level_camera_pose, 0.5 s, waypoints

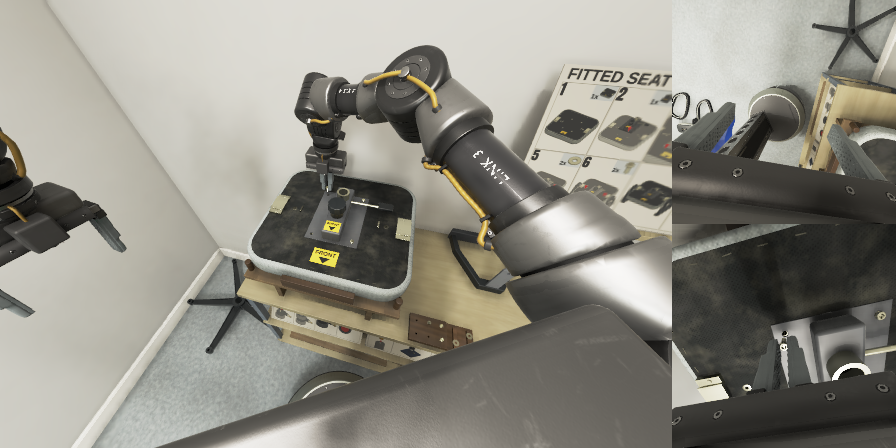R -28 471 557, 0 100 0, 96 0 -26, 10. L -388 300 159, -9 99 -14, 33 16 93, 110. Base. Head -15 50. Camera 753, 0 77 64, 100 0 0
R493618389500600500596500474010 L403575290491599486533516593110 B500500500 E500500

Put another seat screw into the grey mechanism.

R494621389500600500596500474000 E496501
